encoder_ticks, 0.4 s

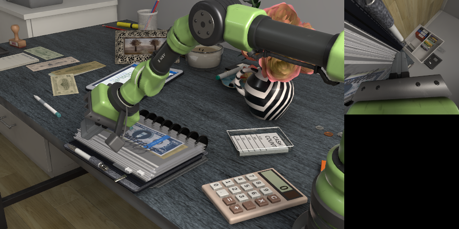R joints 34 79 57 86 24 -66, 474 -245 800, 74 -7 -67, 59 55 59, 0. Camera 152 491 1199, 18 -89 -42, -98 -20 -1
2437,2952,2700,3030,2324,1295,0

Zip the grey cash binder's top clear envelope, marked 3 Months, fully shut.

2454,2826,3030,3238,2407,950,0
